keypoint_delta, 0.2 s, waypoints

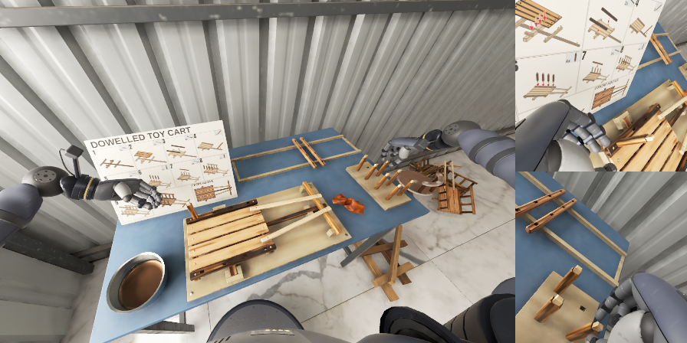R 525 473 506, 0 100 0, -32 0 95, 9, tips 15 30 124, 15 64 125, 7 43 74, -10 40 66, -22 39 60. L -306 426 279, 82 41 -40, -19 -47 -86, 20, tips 15 -29 124, 21 -64 126, 4 -64 125, -12 -65 122, -28 -67 110. Base. Camera 579, 0 73 69, 100 0 0

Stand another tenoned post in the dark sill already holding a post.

R500510500t500500500i499499500m500500500r500500500l500500500 L500500500499498496501502504t500501501i500500500m500500500l500500500 B500500500
